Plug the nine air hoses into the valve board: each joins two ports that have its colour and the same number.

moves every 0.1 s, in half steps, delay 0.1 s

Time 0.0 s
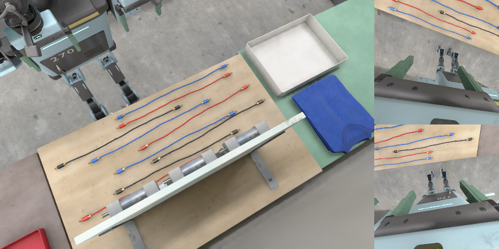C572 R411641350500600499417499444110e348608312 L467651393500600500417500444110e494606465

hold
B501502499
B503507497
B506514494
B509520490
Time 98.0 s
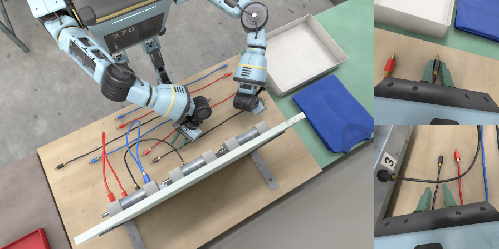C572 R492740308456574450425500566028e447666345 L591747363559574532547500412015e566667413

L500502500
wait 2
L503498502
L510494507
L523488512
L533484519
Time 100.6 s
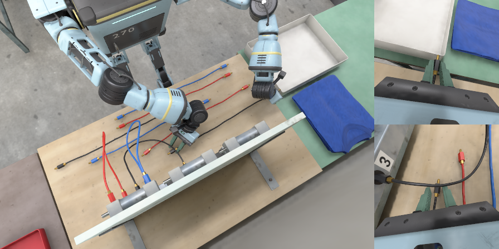C572 R489744305458574448422500563028e445668343 L609742373559574532547500412015e574664424

R496520495500498500500
R499514497
hold
R500504500
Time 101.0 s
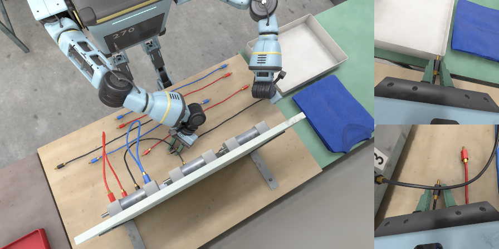C572 R489747304458574448422500562028e443672343 L609742373559574532547500412015e574664424

hold
hold
hold
hold
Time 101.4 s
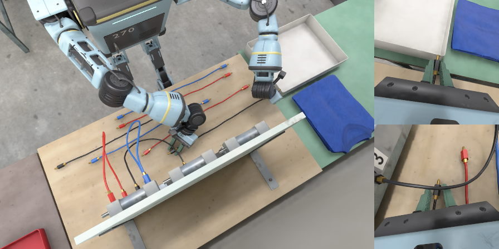C572 R489747304458574448422500562028e444672343 L609742373559574532547500412015e574664424

hold
hold
hold
R500504500501500498472
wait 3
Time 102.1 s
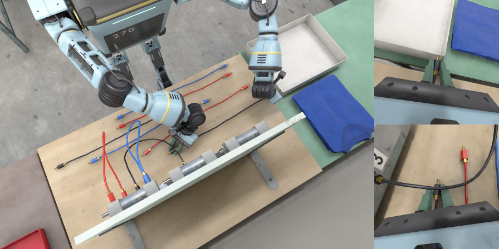C572 R489747304458574448422500562015e443672342 L609742373559574532547500412015e574664424

hold
hold
hold
hold
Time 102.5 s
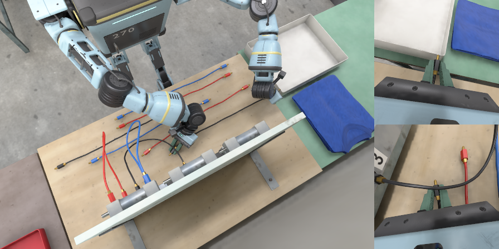C572 R489747304458574448422500562015e443672342 L609742373559574532547500412015e574664424

R501504498500500500511
hold
hold
hold
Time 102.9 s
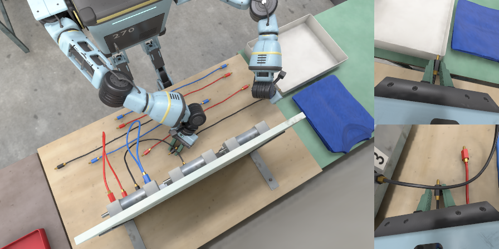C572 R489747304458574448422500562026e444672343 L610742373559574532547500412015e574664424

hold
R500500504
R503494507500500500500
R508484513
R512474515
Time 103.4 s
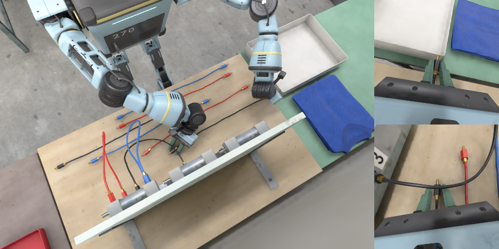C572 R489746305458574448422500562026e444671343 L609742373559574532547500412015e574664424

R512472515
R512474515
R508482513
R506488506
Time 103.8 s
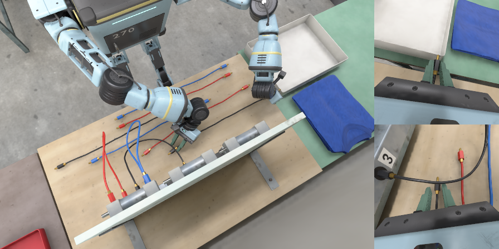C572 R492741308459574448422500562026e445668344 L609742373559574532547500412015e574664424

R502494501
hold
hold
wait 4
R497502498500494500503
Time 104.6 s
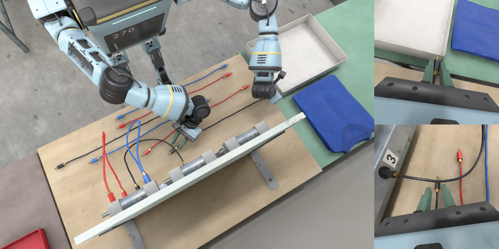C572 R492740308458574448422500562026e445667344 L609742373559574532547500412015e574664424

R493506493500488500500
R487514487500484500500
R485522483500484500500
R488526485500490500500
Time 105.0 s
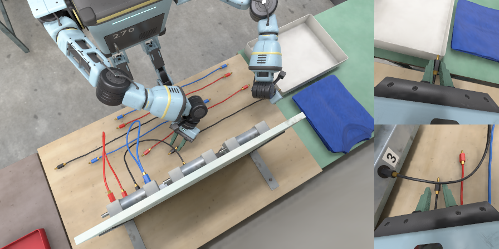C572 R490742306463574444416500555029e441666340 L609742373559574532547500412015e574664424

R493530488500494500500
R497524493
R498516496
hold
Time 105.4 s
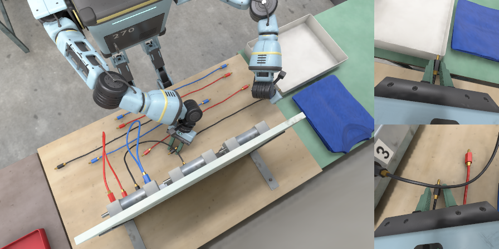C572 R489747304466574443414500551029e440669340 L609742373559574532547500412015e574664424

hold
R500504500
hold
hold
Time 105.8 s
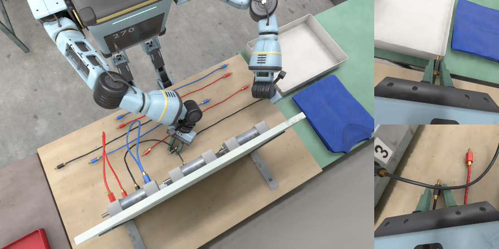C572 R489747304466574442414500551029e441669340 L609742373559574532547500412015e574664424

hold
hold
hold
hold
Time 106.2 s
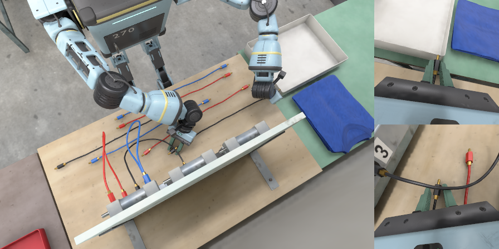C572 R489747304465574442414500551029e441669340 L609742373559574532547500412015e574664424

R500504500500500500471
hold
hold
hold
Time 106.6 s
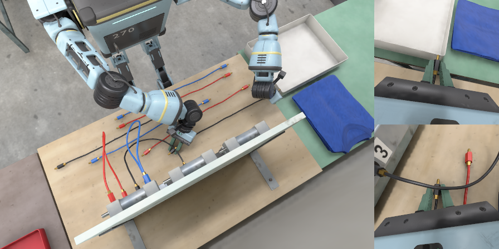C572 R489747305465574442414500551015e441669340 L609742373559574532547500412015e574664424

hold
hold
hold
hold
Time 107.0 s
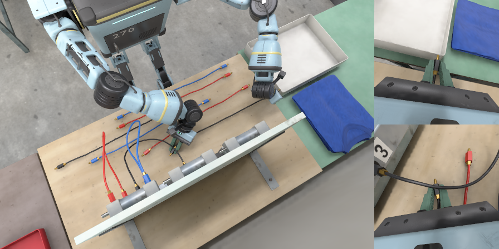C572 R489747305465574442414500552015e441669340 L609742373559574532547500412015e574664424

hold
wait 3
R505498503501496498500 L502494501
R510488511500492500500 L502486501
R516472523500486500500 L498476503
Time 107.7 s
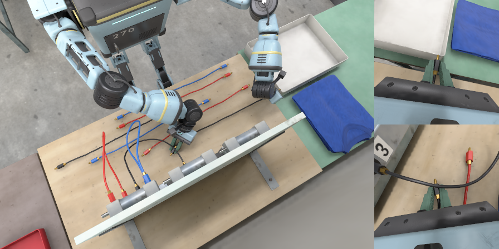C572 R490746306467574442413500549015e441668340 L610741373559574532547500412015e574663425

R522460533500482500500 L493466510499500502500
R513452542500482500500 L484458521
R503448547500482500500 L476454530
R489446550500482500500 L467452536
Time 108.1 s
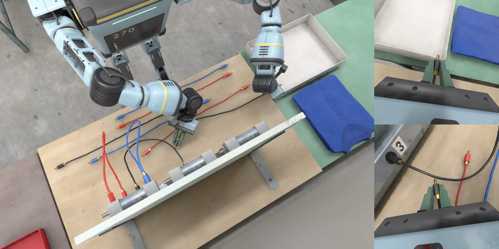C572 R493736314476574437407501536015e439659339 L607732377559574531547499412015e577657431

R480448554500484500500 L462452540e512464541
R475454546502486497500 L459456531499502502500
R478462538505484492500 L457462515496508502500
R480474527510482485500 L455470492496514502500
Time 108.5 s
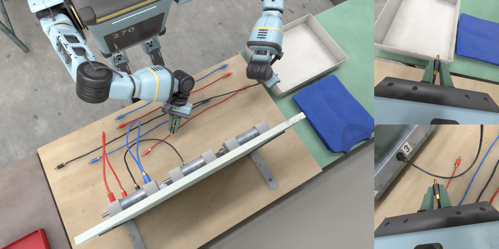C572 R488726324487576436403503524015e432648336 L598722384560575528544498410015e579651440

R481480519510480480500 L455474473493516503500
R484486514512478477500 L452478460491520503500
R485488512515478474500 L453478455488522504500
R486488510516480472500 L451478454488524504500
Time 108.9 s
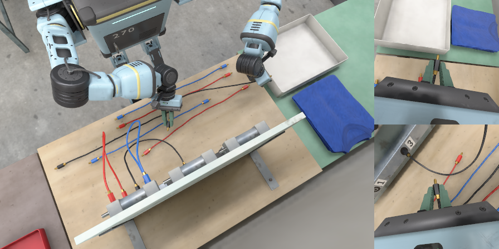C572 R485722328510582444402519510015e416644329 L588717376561578514531493405015e578648439

R485490509515480474500 L453480455489522502500
R484490511515478474500 L452482452489522502500
R485488512513478473500 L452480452488524504500e492484487
R485488512513478473500 L453478455488524504500e492484490
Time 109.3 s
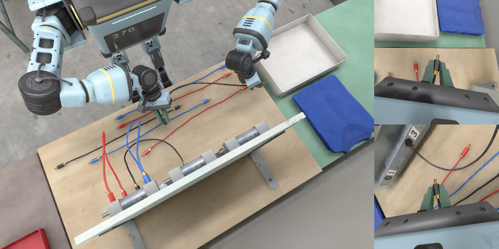C572 R481720331535583456408538497015e397645325 L577712366560580496514485402015e576645436

R485490512515478474500 L453478455488522504500e492486487
R483492508515478474500 L452482452488522504500
R478490505513480473500 L449482450488524504500
R468490501511484469500 L443486449489524502500
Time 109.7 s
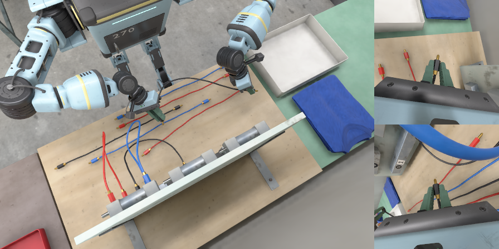C572 R477717333557577472418557488015e377651324 L566708356556580479497476403015e574643433

R457492496509486468500e385536523 L438488445488526504500
R445494489507490467500e379540536 L430492438486528503500
R437494483507494464500e375544550 L427494436486528503500
R434494481505494463500 L426496438488526504500
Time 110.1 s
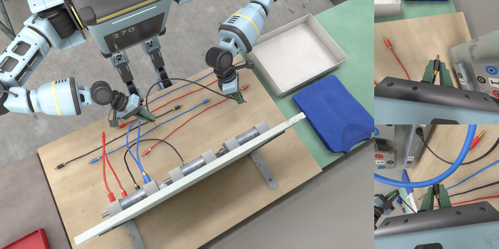C572 R466715331577561481437576487015e350660331 L551706343547579461479467408015e571643425

R434492481505494463500 L426494438485526505500
R435492482504494464500 L426494438485528505500e476504463
R435494479504494464500 L424498437486528503500e475502462
R436498473504496464500 L425496435486528503500e471508460
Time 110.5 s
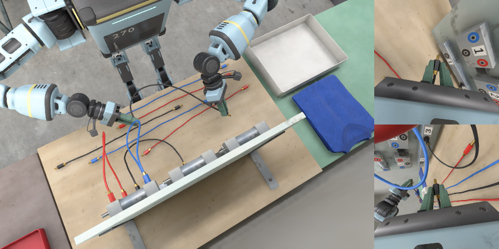C572 R451714326591538487460591487015e330666346 L534705329535575444462457418015e566643417

R440504464505498467500 L424500434487528506500e475514462
R447512446504502472500 L420500432485530505500e471518460
R455522430502506478500 L419502431483532504500e472518463
R462534416504508483500 L416506431485532505500e468524460
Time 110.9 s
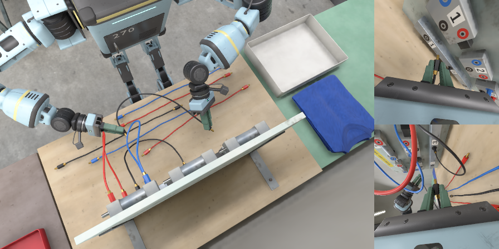C572 R439717315597519486480597490015e325670352 L516705315519569430447448433015e559647408

R468538406503510485500 L417506430484532506500e467524462
R472540403504512486500 L417508430482532505500
R477538407503512488500 L421508434483530504500
R494530417502510489500 L435504446486526503500
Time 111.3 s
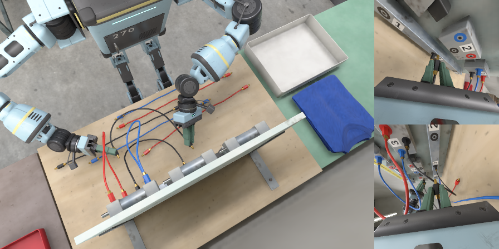C572 R433725295597509479489599494015e332674345 L498706300499561421436439454015e551653399

R514524430502508494500 L451504461491520503500
R538514448502506497500 L474502478494512501500
R557504463 L489500491497504501500
R568500472
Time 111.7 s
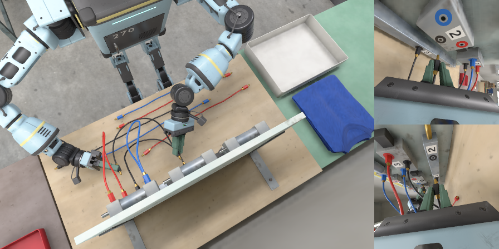C572 R440729283597506476493600495015e342678337 L491707294490557418432436464015e548656396

R571498475
R566500476
R556500479
R541498484
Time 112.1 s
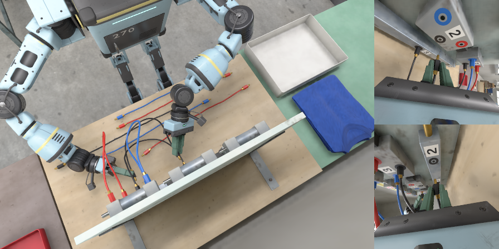C572 R454729277597506476493600495015e353681331 L491707294490557418433436463015e548656396

R527498491 L500500500
R512500496
hold
R500500500
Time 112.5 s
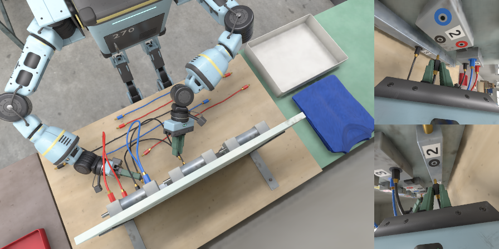C572 R458729276597506475493600495015e356682330 L491707294490557418433436463015e548656396

hold
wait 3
R499502490 L506498494500502500500
R499502480498500499500 L515494488
R502502471498498499500 L526492481498504499500
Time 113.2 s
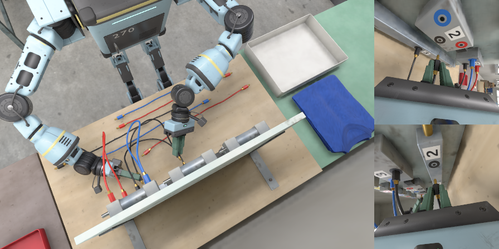C572 R458729274597506475493600495015e358682330 L492706293489557418432436464015e548656396

R503504466 L529490478
R505502470 L524492477
R508502477 L515494481500502500500
R508502481 L508498484
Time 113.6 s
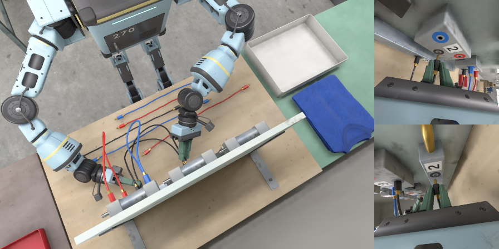C572 R459730268597506476493600495015e363683328 L497705289488556418431436466015e548655396

R506500483 L508500484e492494497
R508500488 L506500487e490496493
R505498492 L504498491e495498497
Le497500498
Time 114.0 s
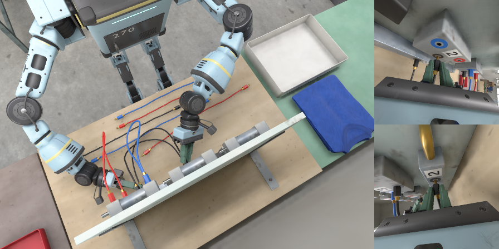C572 R460730266597506477492600495015e366683327 L498705287488557419431436466015e546654395

hold
hold
hold
R503498492 L507498485
L510500478
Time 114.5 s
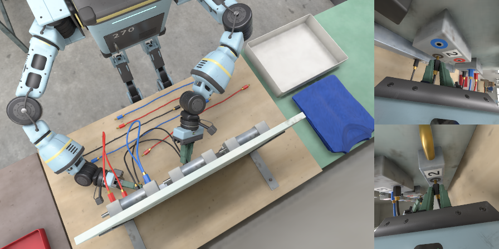C572 R460730266597506477492600495015e366683327 L498705287487557419431436466015e546654395

L513500473496498500500
L513500473494498498500
L516500468494496498500
R504500491 L519500463
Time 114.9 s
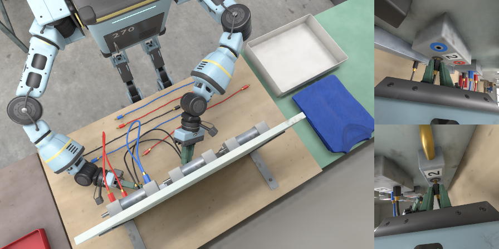C572 R460730266597507476492600495015e367683327 L499705285487557419431436466015e545655394

R507498485 L520500458494496498500
R511498479 L518500461492496497500
R515498474499502497500 L519500460
R518498469499504497500 L517500463
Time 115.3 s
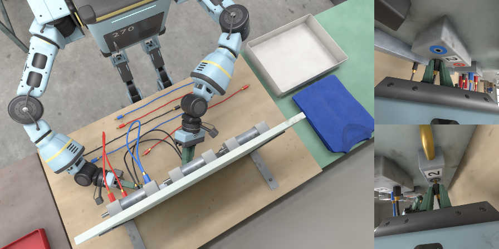C572 R460730265597507477492600495015e369684326 L499706284488557419431436466015e544655394

R520498465498506496500 L510500478496498500500
R520498465 L503500492497500501500
R521498461499508497500 L499500494
R522496459500510500500 L499498494
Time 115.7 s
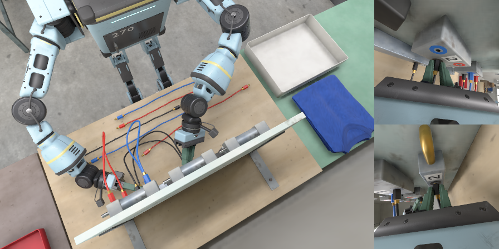C572 R461731263597505477493600494015e371685326 L499706284488557419431436466015e545655394

hold
R517496466 L499498494
R508496484500508500500 L498498499
R497498501500504500500 L497500501
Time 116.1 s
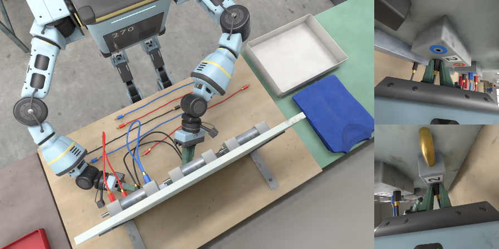C572 R461731263597506477493600495015e370684326 L499706284488556418431436466015e545655394

R498498503
R500498504498500499500 L499498502500500500500
hold
hold
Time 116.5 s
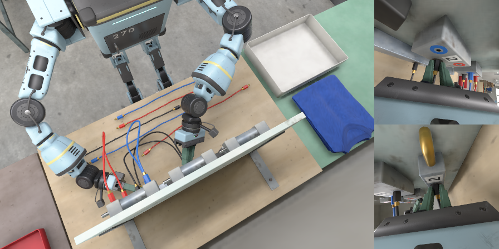C572 R461731263597506476493600495015e369684326 L499705284488556418431436466015e546655395

hold
hold
L498498503
L495498504
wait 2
R497498505498500499510 L495498504500502500510
R497498505498500499506 L495498504500502500506
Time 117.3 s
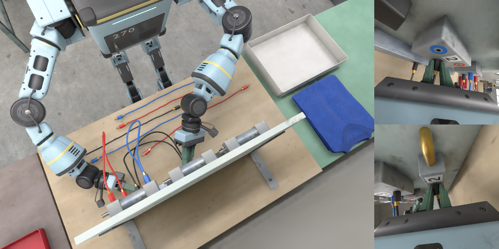C572 R461731263597506476493600495015e369684326 L499705284488556418431436466024e546655395

hold
hold
hold
hold
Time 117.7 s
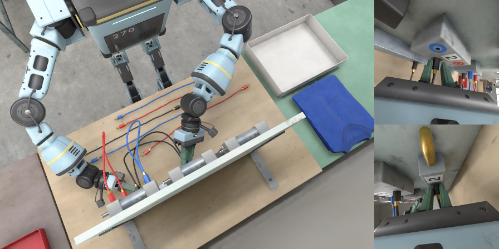C572 R461730264597505476493600494021e368684327 L499705285487556418431436467021e546655395

R492502505 L498498506
R488502511 L496496514
R476500523 L493490529
R461500534e454484513 L487488546
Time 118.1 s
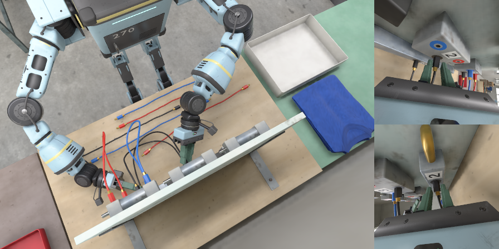C572 R458730266597505476493600494021e364683328 L498704288487556418431436467021e548654396

R448498543 L485486552
R443496551 L483486551
R437500552 L486490541
R436498551 L490492527
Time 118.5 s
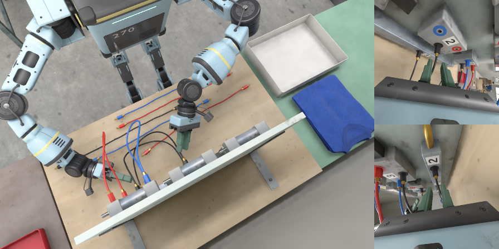C572 R446730277597505476493600494021e350680333 L495701299487556418431436467021e553652401

R437496550502500501500 L492496519500498500500e502488504
R436496547502500504500 L495498518503498499500e502488504
R442496539503504507500 L496502524504494498500e502492504
R448498528504510512500 L499508531506488499500
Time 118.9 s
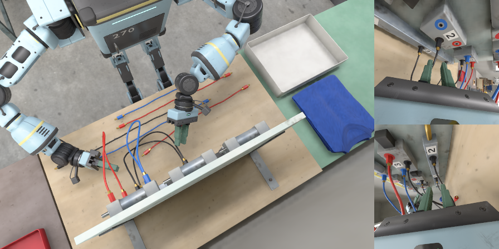C572 R434729286597508475491599495021e339677339 L494701303489557419431436465021e554651402

R455500518505514518500 L501516539508482498500
R460504510508518524500 L506524547512476496500
R463502505509522527500 L505524551513474494500
R466502502509522527500 L507524552513472494500
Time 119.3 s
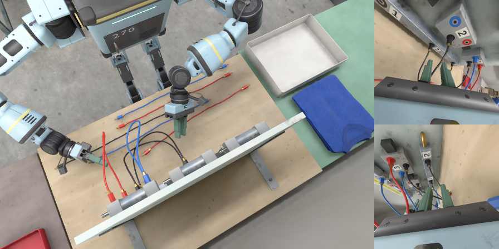C572 R423729289589526462474596503021e326671351 L495705313504563423437442449021e553650401

R470502502506518523500 L508520543512478496500
R483502501505512515500 L504512527508486498500
R493502500503506507500 L501506513
R496502500502504504500 L502504508503496499500
